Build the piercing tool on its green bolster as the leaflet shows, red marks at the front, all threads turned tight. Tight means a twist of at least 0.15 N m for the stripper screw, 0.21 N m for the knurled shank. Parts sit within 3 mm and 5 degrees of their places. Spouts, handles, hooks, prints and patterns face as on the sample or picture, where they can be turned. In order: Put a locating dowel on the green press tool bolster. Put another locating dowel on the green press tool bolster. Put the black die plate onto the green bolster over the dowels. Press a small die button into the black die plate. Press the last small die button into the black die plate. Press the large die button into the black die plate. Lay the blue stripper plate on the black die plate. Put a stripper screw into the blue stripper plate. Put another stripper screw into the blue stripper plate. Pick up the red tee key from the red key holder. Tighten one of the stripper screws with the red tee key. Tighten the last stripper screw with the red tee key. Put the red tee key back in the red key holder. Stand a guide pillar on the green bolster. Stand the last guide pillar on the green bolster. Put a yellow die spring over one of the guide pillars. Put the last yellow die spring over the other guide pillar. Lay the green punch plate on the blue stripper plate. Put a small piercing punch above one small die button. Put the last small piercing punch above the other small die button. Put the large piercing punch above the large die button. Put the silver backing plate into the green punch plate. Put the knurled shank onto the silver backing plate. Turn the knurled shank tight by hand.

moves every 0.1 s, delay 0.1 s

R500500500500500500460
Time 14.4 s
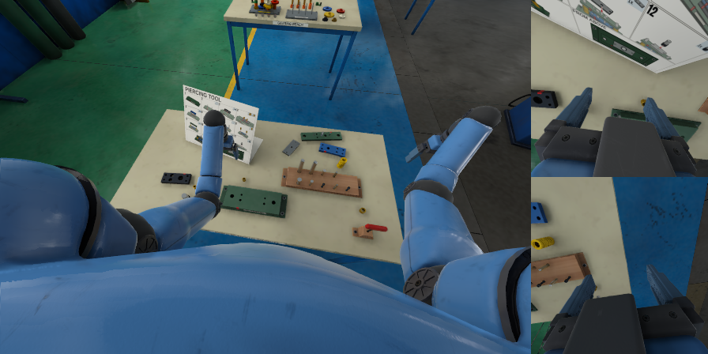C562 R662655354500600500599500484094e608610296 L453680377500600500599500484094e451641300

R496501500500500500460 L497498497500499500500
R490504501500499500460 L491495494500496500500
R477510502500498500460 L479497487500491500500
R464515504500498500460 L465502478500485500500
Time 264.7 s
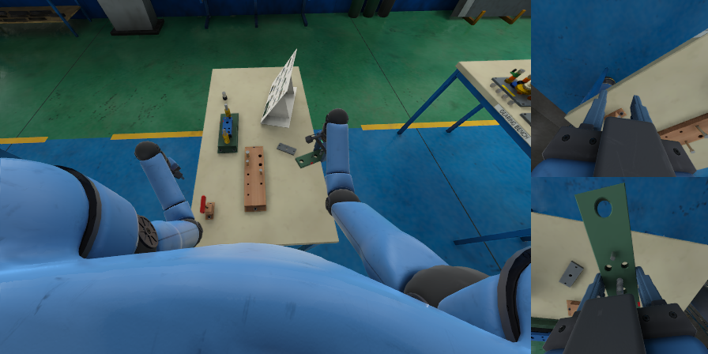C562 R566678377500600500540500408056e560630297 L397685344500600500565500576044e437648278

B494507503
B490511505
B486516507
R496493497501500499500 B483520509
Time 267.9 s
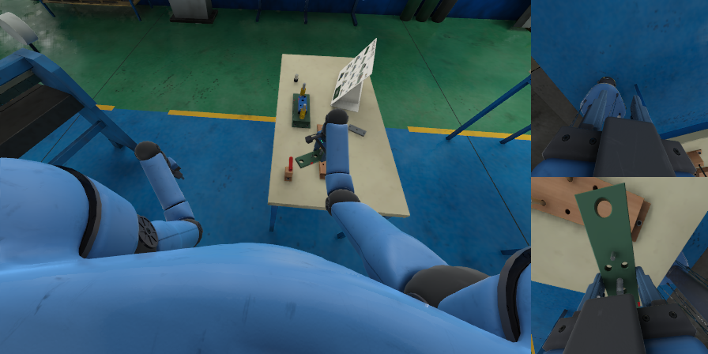C562 R566678377500600500540500408056e561630298 L397685344500600500565500576044e438648277

B501533459
B501537454
B502540450
B503543446
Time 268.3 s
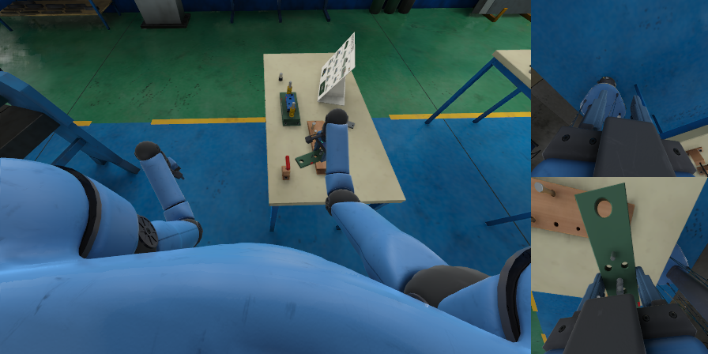C562 R566678377500600500540500408056e561630298 L397685344500600500565500576044e438648276

B503546442
B503549439
B503552436
B503554433
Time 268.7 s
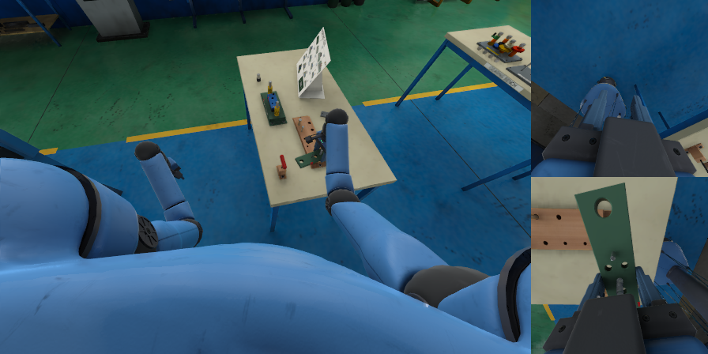C562 R566678377500600500540500408056e561630299 L397685344500600500565500576044e438648276

B503555431
B504557429
B504559427
B504560426
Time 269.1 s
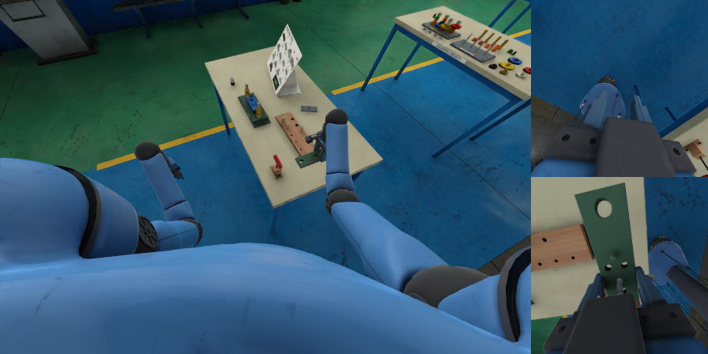C561 R566678377500600500540500408056e561630299 L397685344500600500565500576044e439648276

B504559426
B505560425
B505561424
B504560425
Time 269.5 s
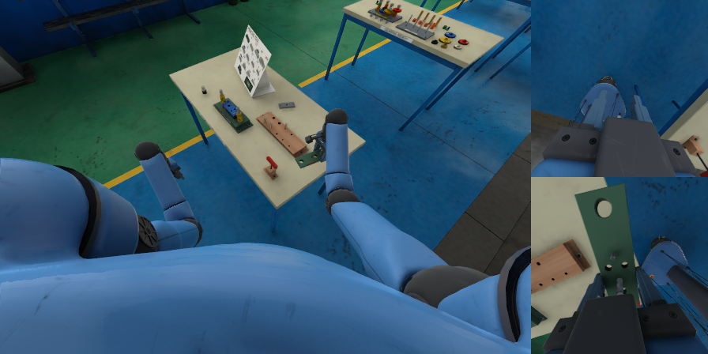C562 R566678377500600500540500408056e562630299 L397685344500600500565500576044e439648276

B504559426
B504558428
B504557429
B503555431
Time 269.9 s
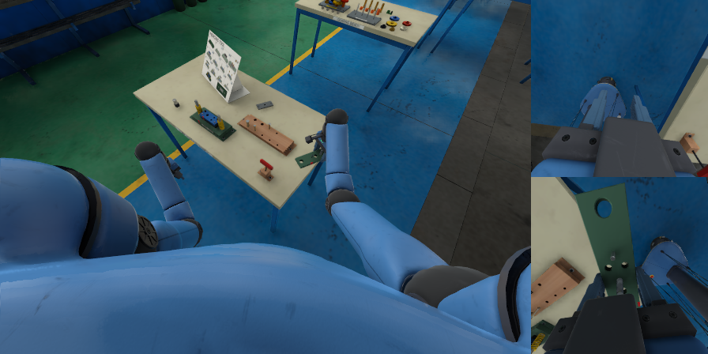C562 R566678377500600500540500408056e562630299 L397685344500600500565500576044e439648276

B503553433
B503552436
B503549439
B502546443
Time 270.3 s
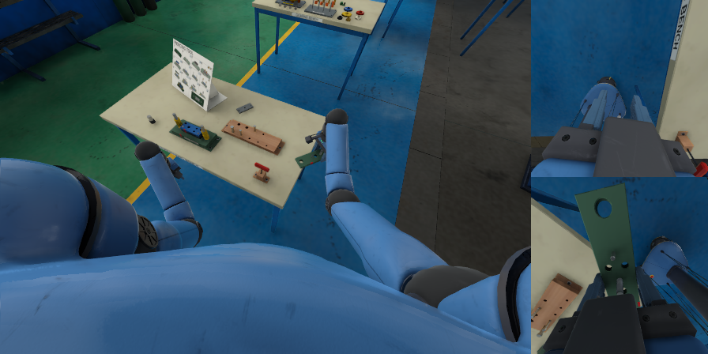C562 R566678377500600500540500408056e562630299 L397685344500600500565500576044e438648276

B502543447
B502540450
B502536454
B501533459
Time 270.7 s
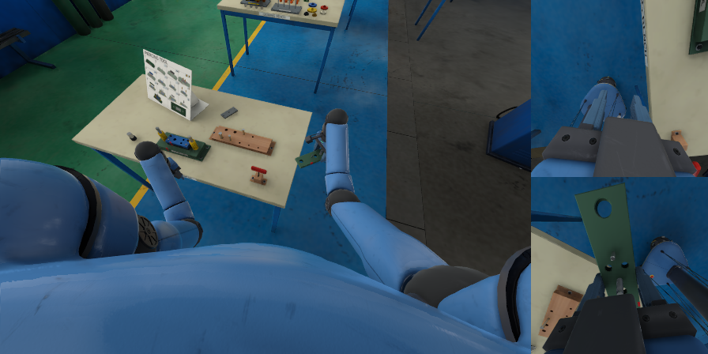C562 R566678377500600500540500408056e562630298 L397685344500600500565500576044e438648276

B501529464
B500525469
B500521474
B500517480
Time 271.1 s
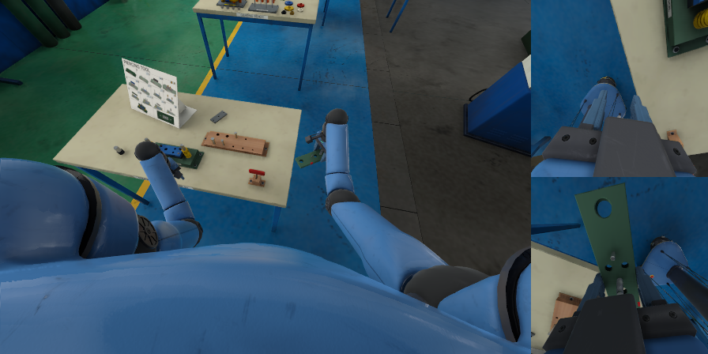C562 R566678377500600500540500408056e561630298 L397685344500600500565500576044e438648277

B501512485
B500508490
hold
hold
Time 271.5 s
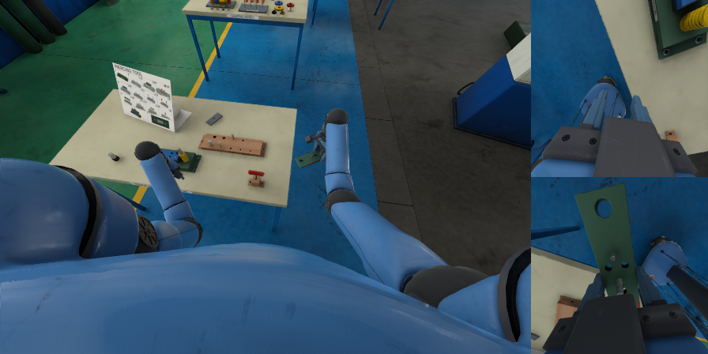C562 R566678377500600500540500408056e561630297 L397685344500600500565500576044e437648278

hold
hold
hold
hold
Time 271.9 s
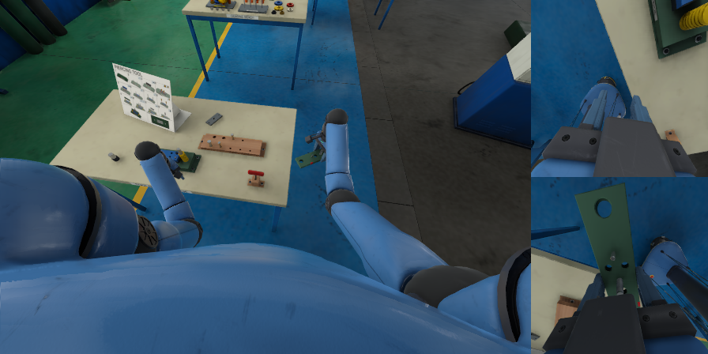C562 R566678377500600500540500408056e560630298 L397685344500600500565500576044e436648278

hold
B501502504
B504507513
B507514525
